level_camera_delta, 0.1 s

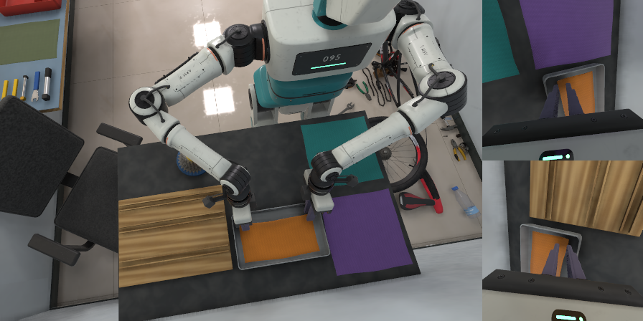R -10 893 80, 8 94 -33, -14 34 93, 18. L 202 894 111, 1 94 -34, 13 -34 -93, 18. Base. Camera 939, -2 95 32, 100 3 0

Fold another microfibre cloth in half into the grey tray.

R500481508501500499500 L499481508502500500500 B500500500
